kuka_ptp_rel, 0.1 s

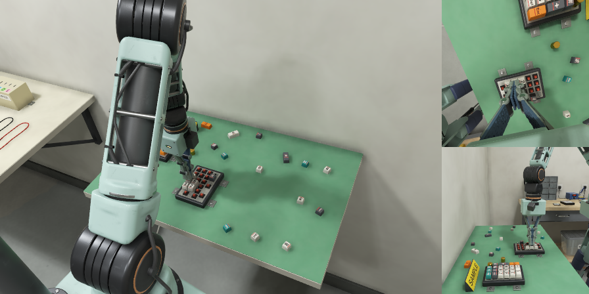R joints -9 36 24 117 -27 32 -45, 406 213 60, 1 0 -100, 99 12 1, 0. Torso joints 430. Base. Camera -105 -338 847, 57 46 -69, 55 -83 -10

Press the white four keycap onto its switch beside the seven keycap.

PTP_REL {A1 -0.31, A2 0.51, A3 -0.37, A4 -0.04, A5 -0.32, A6 -0.48, A7 0.28}
GRIP(0.5)
